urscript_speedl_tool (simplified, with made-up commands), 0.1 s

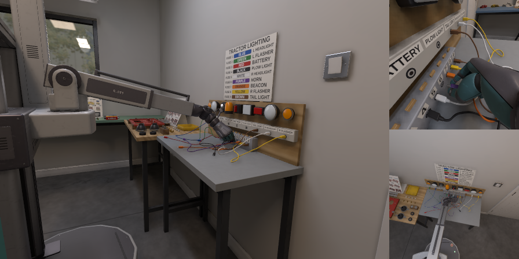R 230 249 1123, 54 77 34, 42 11 -90, 0, tips 13 37 123, 17 59 122, 7 32 72, -8 29 65, -17 31 58. Base. Camera 1074, 0 17 99, 100 -2 0

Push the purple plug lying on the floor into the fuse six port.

speedl(in_tool([-0.019, -0.039, -0.080, -0.12, -0.01, 0.02]), a=5)
rq_move(255)
set_thumb([0.000, 0.000, 0.000])
set_index([0.000, 0.000, 0.000])
set_middle([0.000, 0.010, 0.014])
set_ring([0.001, -0.001, 0.022])
set_little([0.000, 0.000, 0.013])
set_base([0.000, 0.000, 0.00])
